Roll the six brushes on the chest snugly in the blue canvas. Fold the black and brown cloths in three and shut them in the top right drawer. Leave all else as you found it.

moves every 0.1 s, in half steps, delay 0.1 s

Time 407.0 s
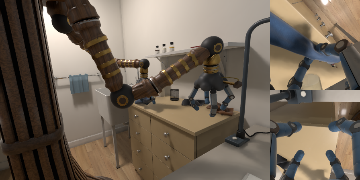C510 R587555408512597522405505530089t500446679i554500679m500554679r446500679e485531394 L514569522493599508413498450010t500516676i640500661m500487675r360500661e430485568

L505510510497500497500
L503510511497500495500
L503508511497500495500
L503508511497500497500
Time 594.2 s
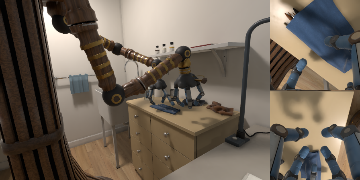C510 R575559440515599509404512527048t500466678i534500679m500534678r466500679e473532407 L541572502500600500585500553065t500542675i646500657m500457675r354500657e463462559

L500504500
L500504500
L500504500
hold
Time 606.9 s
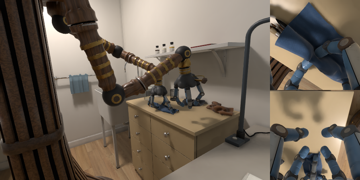C510 R575559440515598509404512527048t500466678i534500679m500534678r466500679e473532407 L542584502500600500585500553007t500513662i627500672m501486660r371500670e464468555

Lr508499505
Li492500504
Li492500504r507500504
Li492500504r506500503
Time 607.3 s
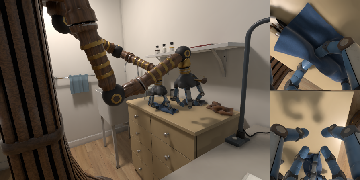C510 R575559440515599509404512527048t500466678i534500679m500534678r466500679e473532407 L542584503500600500585500553007t500513662i624500673m501486660r373500672e463468555

Li492500504
Li492500504r506500503
Lr507500504
Lr508500504
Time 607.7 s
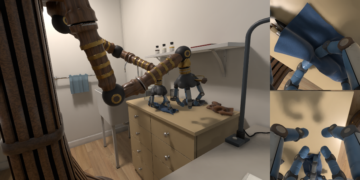C510 R575559440515599509404512527048t500466678i534500679m500534678r466500679e473532407 L542583503500600500585500553007t500513662i623500673m501486660r373500672e464468555

hold
hold
Lr508500504
Lr509500504
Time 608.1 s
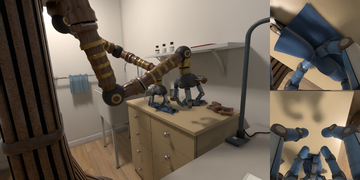C510 R575559440515598509404512527048t500466678i534500679m500534678r466500679e473532407 L542583503500600500585500553007t500513662i623500674m501487659r375500672e464468555

hold
Lr509500504
Lr507500504
hold
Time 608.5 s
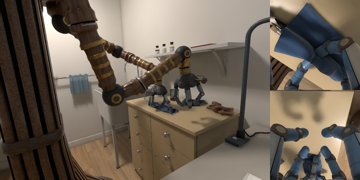C510 R575559440515598509404512527048t500466678i534500679m500534678r466500679e473532407 L542583502500600499585500553007t500513662i623500674m501487659r377500673e463468556

hold
Lr508500504
hold
hold
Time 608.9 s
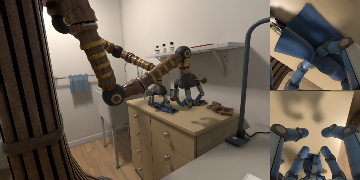C510 R575559440515598509404512527048t500466678i534500679m500534678r466500679e473532407 L542583502500600499585500553006t500513662i623500674m500487659r377500673e463468556

hold
hold
hold
hold
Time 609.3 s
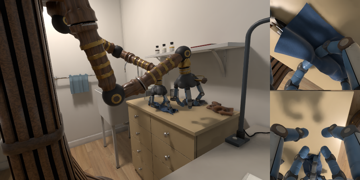C510 R575559440515598509404512527048t500466678i534500679m500534678r466500679e473532407 L542583502500600499585500553006t500513662i623500674m500487659r377500673e463468556

hold
hold
hold
hold
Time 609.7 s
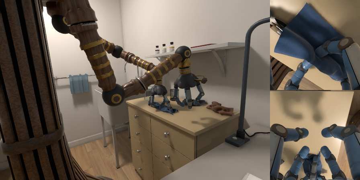C510 R575559440515598509404512527048t500466678i534500679m500534678r466500679e473532407 L542583502500600499585500553006t500513662i623500674m500487659r377500673e463468556

hold
hold
hold
hold
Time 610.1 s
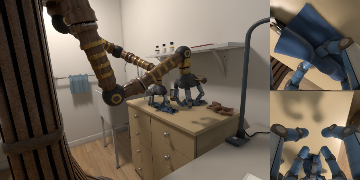C510 R575559440515599509404512527048t500466678i534500679m500534678r466500679e473532407 L542583502500600499585500553006t500513662i623500674m500487658r377500673e463468556

hold
Lm500506497
hold
hold
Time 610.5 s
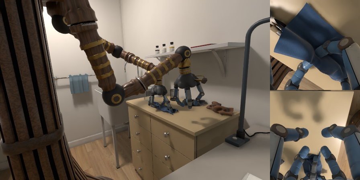C510 R575559440515598509404512527048t500466678i534500679m500534678r466500679e473532407 L542583502500600499585500553006t500513662i623500674m501487659r377500673e463468556

hold
hold
hold
hold
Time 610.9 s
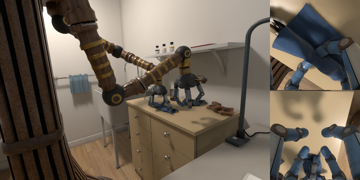C510 R575559440515598509404512527048t500466678i534500679m500534678r466500679e473532407 L542583502500600499585500553006t500513662i623500674m501487659r377500673e463468556

hold
hold
hold
Lt500501500i506500496m500501500r497500498
